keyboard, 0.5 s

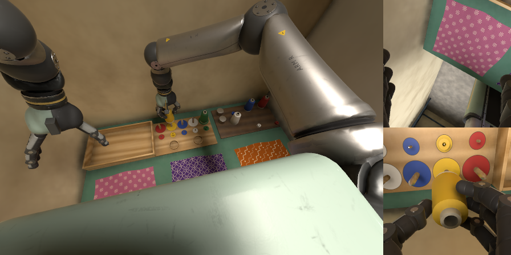R -119 539 402, -4 100 1, -98 -4 -21, 36, tips 0 -25 145, 23 19 145, 0 29 147, -23 16 145. L -336 343 129, -22 91 -36, 82 37 43, 126, tips 0 76 145, 23 -74 147, 0 -74 147, -23 -74 147. Base. Head -12 60. Camera 1491, 0 87 50, 100 0 0

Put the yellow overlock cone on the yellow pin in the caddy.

R> f12 x15
